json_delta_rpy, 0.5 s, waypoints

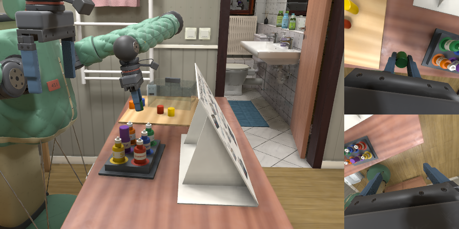R 557 -684 318, 0 0 -100, 0 -100 0, 110. L 564 -174 103, 19 2 -98, 9 -100 -1, 28. Camera 882 -1206 453, -18 93 -34, 98 19 1

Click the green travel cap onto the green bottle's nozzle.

{"right": {"position": {"x": 0.1, "y": -0.4, "z": -0.3}}, "left": {"position": {"x": 58.1, "y": -130.6, "z": 28.1}, "rotation": {"roll": 0.6, "pitch": -8.2, "yaw": 0.1}, "grip": 0.16}}
